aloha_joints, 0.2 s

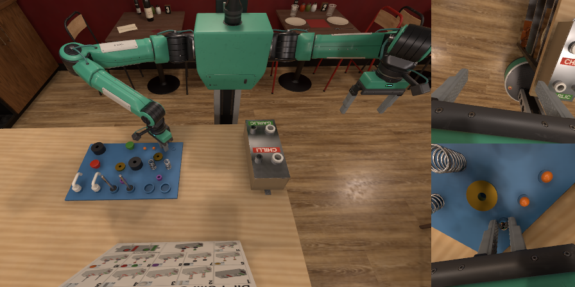R joints 107 66 -122 128 -95 73 -78, 434 -308 26, 0 -1 -100, -65 -76 0, 18. L joints 118 67 -91 104 -72 111 -139, 501 400 317, 0 0 -100, 0 -100 0, 110. Torso joints 605. Base. Camera 987 -64 758, -62 -1 -79, -1 100 -1
[2.062, 1.165, -1.587, 1.821, -1.262, 1.939, -2.428, 1.00, 1.861, 1.148, -2.125, 2.242, -1.664, 1.275, -1.364, 0.16, 0.605, 0.000, 0.000, 0.000]

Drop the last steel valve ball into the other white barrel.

[2.062, 1.165, -1.586, 1.820, -1.262, 1.939, -2.428, 1.00, 1.861, 1.148, -2.125, 2.242, -1.663, 1.275, -1.364, 0.00, 0.605, 0.000, 0.000, 0.000]
